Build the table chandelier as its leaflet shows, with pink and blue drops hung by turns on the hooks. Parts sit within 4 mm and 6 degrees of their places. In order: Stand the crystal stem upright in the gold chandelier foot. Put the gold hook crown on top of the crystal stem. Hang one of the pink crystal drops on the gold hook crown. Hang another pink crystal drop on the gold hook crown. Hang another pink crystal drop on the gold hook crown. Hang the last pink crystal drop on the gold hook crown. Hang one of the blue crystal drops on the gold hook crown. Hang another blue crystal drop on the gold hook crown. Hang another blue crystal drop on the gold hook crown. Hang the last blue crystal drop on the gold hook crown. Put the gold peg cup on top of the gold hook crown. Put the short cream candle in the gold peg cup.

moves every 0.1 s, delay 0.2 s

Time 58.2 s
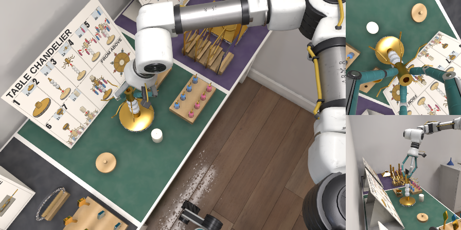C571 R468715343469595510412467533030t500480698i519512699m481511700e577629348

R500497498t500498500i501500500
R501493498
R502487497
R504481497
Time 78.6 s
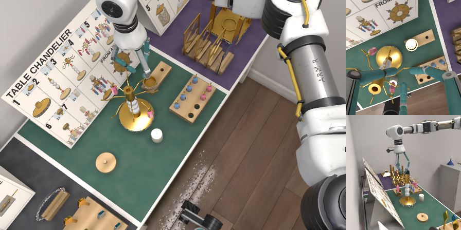C571 R485714360503600500599497517030t500479699i519511699m481511700e566629349

R567532488519473508500
R565533488519475506500
R564535489517478504500
R560538491514482503500
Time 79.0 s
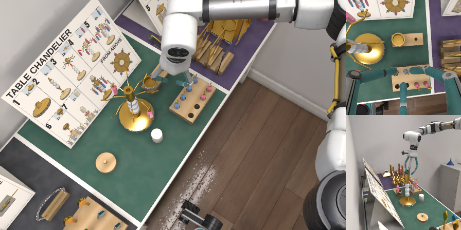C571 R505725358491597521590499544030t500479699i519511699m481511700e597628343

R555540494511486502500
R541538496508490501500
R526533498505494500500
R512522498503497500500
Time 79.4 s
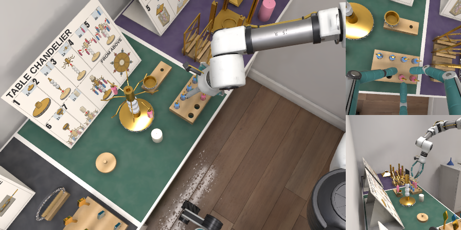C571 R525739357483593533580493560030t500479699i519511699m481511700e613625336

hold
hold
hold
R500509500500499500500
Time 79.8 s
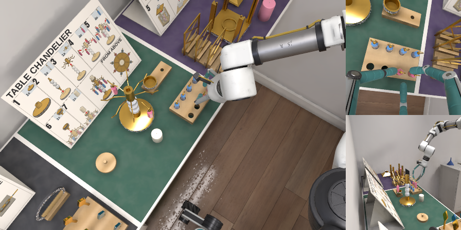C571 R528744357482592535578492562030t500479699i519511699m481511700e614626336

R499519501
R499527502
R499527501t500502500i498499500m503498500
R499521500t500504500i496498500m504497500
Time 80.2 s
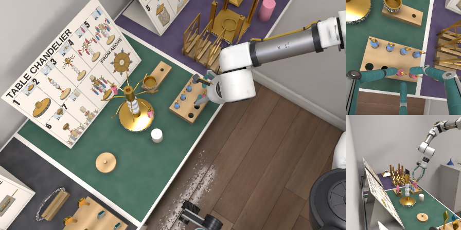C571 R527752358482592535578492563030t500479699i519511699m481511700e611628337

R500514499t500504500i496498500m504497500
R500507499t500504500i496498500m505497500
R501503499t500504500i496497500m505498500
Rt500504500i496497500m505498500
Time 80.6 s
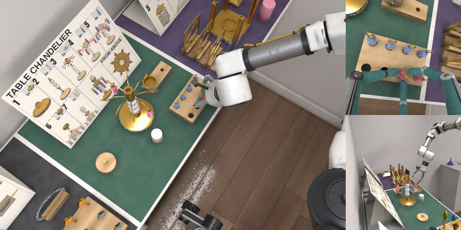C571 R527757358482592535578492562018t500485699i514508699m487507700e607630339

R500500499t500504500i499500500m501500500
Rt500503499i494497498m505497498
Rt500506497i489494495m510493495
Rt500509496i484491493m515490493
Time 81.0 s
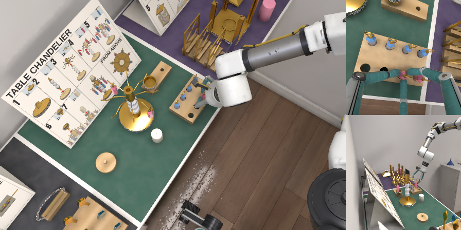C571 R527757358482592535578492562015t500487699i513508700m489507700e607630339

R500498498t500506498i490494496m510495496
R500492498i491495497m509496497
R500484499
R500474499
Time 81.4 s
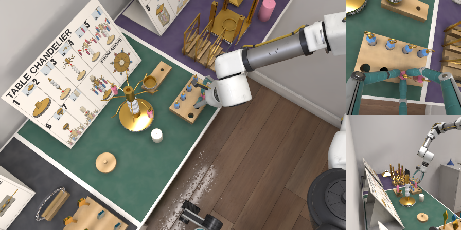C571 R527756358482592535578492563013t500487699i512507699m489506699e607630339

R499465499500498499500
R490460502499490497500
R480458506497481495500
R471463509496473493500
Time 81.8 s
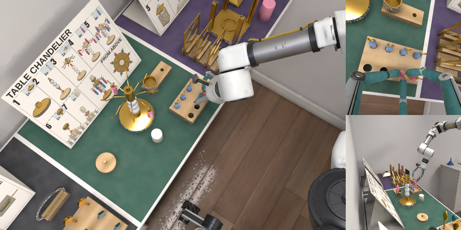C571 R526746358482592534575491566013t500487699i512507699m489506699e612627336

R468470511496467492500
R468477510496464493500
R471482510496462494500
R474485509496462496500i492493497m510496497
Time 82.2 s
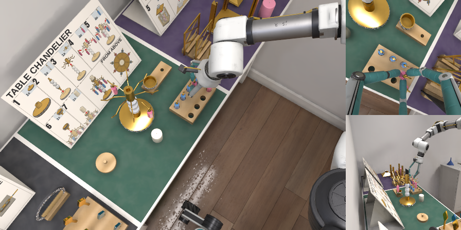C571 R515735362480596522545489589013t500487699i512507699m489506699e610626338

R476487509497462497500
R476487508497462499500e483503508
R475488508497462500500e480502509
R473488508497462502500
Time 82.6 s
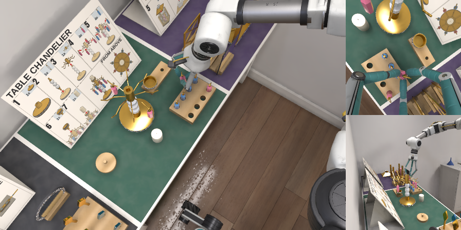C571 R506731364478597507499493600013t500487699i513507699m490506699e603628341

R470489508498462503500
R465490507498462504500
R459491505499464505500
R460495498499471505500
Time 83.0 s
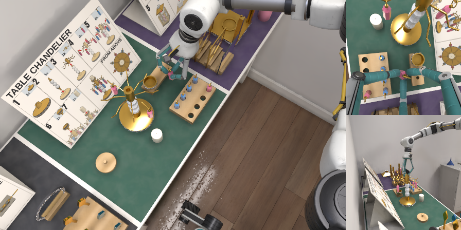C571 R495727367475597492454496589013t500487699i513506699m490506699e593630344

R466498492499479504500
R480500491500488503500
hold
hold
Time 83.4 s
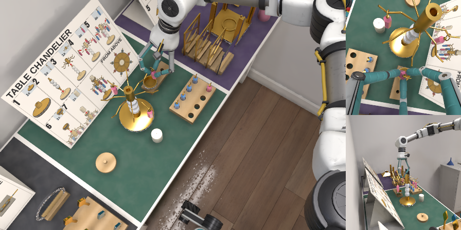C571 R482726365474595483430494571013t500487699i513506699m490506699e582633347

Ri491495497
hold
R500498498
R499499496498501503500
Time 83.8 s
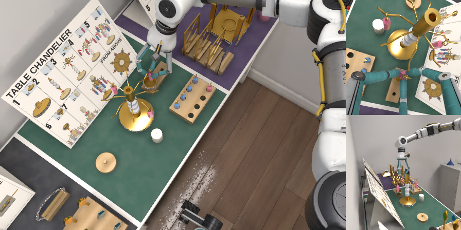C571 R482726365474595483430493571013t500487699i512507699m490506699e582633347

R498499494497501506500
R497500492
R496500490499501503500
R494502489
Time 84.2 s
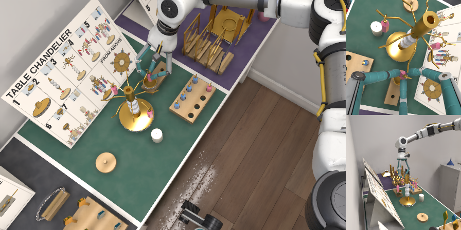C571 R481727364469593481431492572013t500487699i512507699m490506699e584634346

R494505488
R495507489
R496506490
R497505493
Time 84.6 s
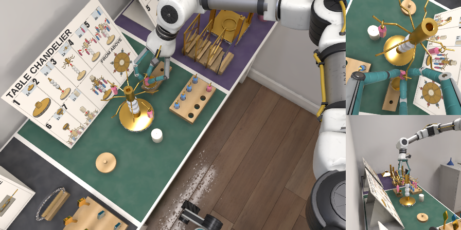C571 R479729360468593481431491572013t500487699i512507699m490506699e583635346

R498504495
R499503497
hold
hold
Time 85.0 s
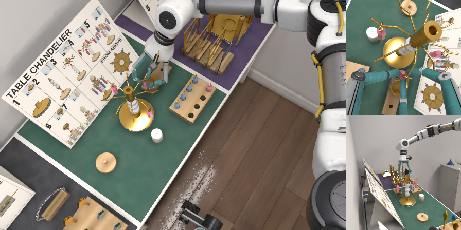C571 R478731359468593481431491572013t500487699i512507699m490506699e582635346

hold
Rt500505499i493496498m507497498
Rt500502499i498498499m502499499
Rt500499500i501500500m499500500
Rt500499500i501501500m499501500
Rt500498500i501501500m499501500
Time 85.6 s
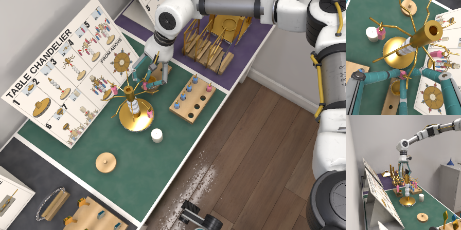C571 R478731359468593481431491572015t500486699i513507699m489506699e582635346

Rt500497500i502501500m498501500
Rt500496500i503502500m497502500
Rm495503500
Rt500498500
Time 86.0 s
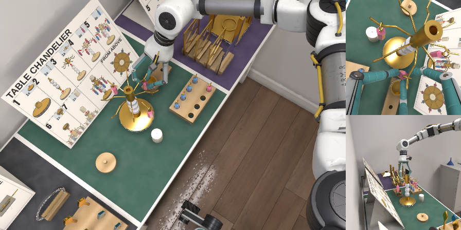C571 R478731359468593481431491572020t500483699i515509699m487508700e582635346

hold
Ri501500500
Rt500499501
hold
hold
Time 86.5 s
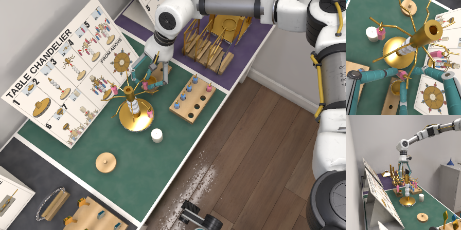C571 R478731359468593481431491572028t500479700i518510699m482510700e582635346

hold
R501493499
R502487500
R503479502
R503473503
R504466504e506489500
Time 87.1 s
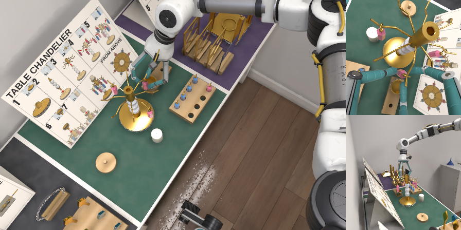C571 R478727360468593481431491572028t500479700i518510699m482510700e583634346

R506462505t500499500i501501500m499501500e507488500
R515469504502499500500e515488498
R527481503505497499500
R545499503510495498500
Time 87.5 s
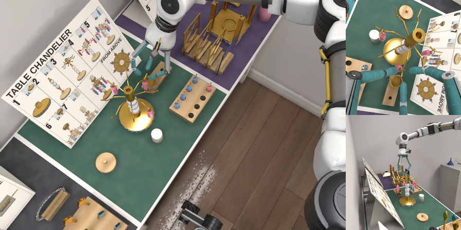C571 R482715362468593482431490571030t500478700i519511700m481511700e587630346

R558512502516492498500
R563523500521489496500
R561527498525487495500
R557531497527486493500
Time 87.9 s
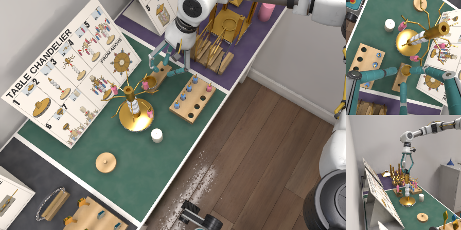C571 R499719364471596495425481563031t500478700i519511700m481511700e602627341

R555534497527486492500
R555537497524487491500
R552540498520489492500
R542539499514492494500
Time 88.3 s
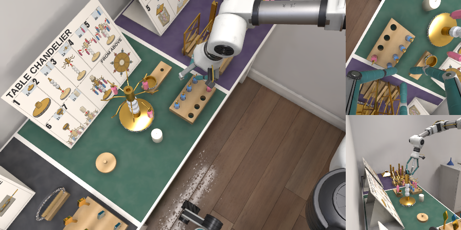C571 R520731366478595523414471541031t500478700i519511700m481511700e615624335

R529533499509495496500
R515521499505498498500
R506509498
hold
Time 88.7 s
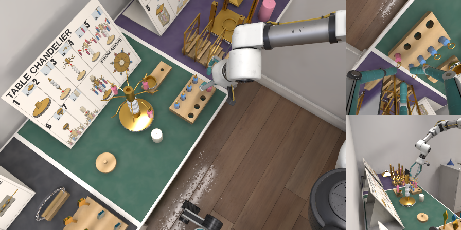C571 R533744366482592534409471530031t500478700i519511700m481511700e618624333

hold
hold
R500509499
R501520499500499500500
R501528498
